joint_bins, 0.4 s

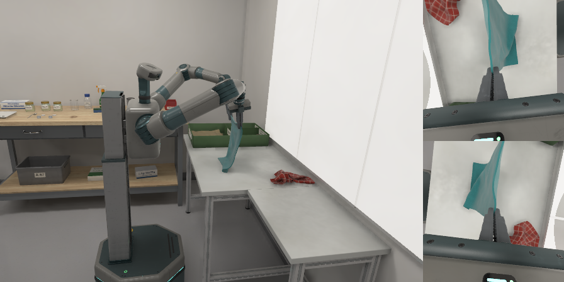R joints 124 24 -108 98 116 -64 -22, 616 -8 1078, 18 28 -94, 98 -1 19, 3. L joints 133 40 -122 102 120 -68 -40, 616 200 1077, 18 -20 -96, -98 0 -18, 3. Torso joints 611. Base. Camera 79 -1640 1536, 21 93 -31, 98 -20 4

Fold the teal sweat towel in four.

116 122 120 115 114 141 120 0 112 123 125 115 114 143 122 1 127 128 128 128
